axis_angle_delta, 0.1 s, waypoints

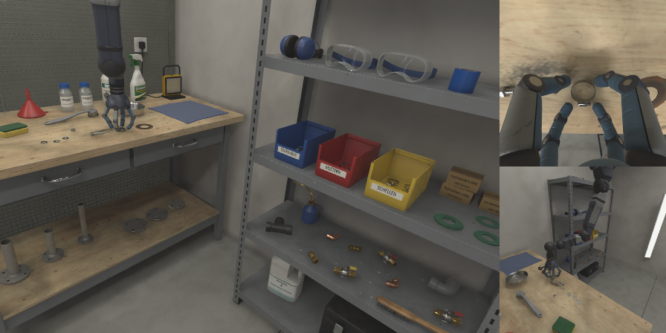R 345 129 22, 1 0 -100, 12 -99 0, 55, tips 0 -35 146, 35 0 147, 0 35 147, -35 0 147. Base. Camera -1054 -458 537, 91 -1 -42, 3 -99 9

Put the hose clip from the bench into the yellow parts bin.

position: 0.0 0.0 -0.8; rotation: -0.54 0.61 0.58 0.2; gripper: 5.4; thumb: 0.0 -0.1 0.0; index: 0.0 0.0 0.0; middle: 0.0 0.0 0.0; ring: 0.0 0.0 0.0
base: 0.0 0.0 0.0
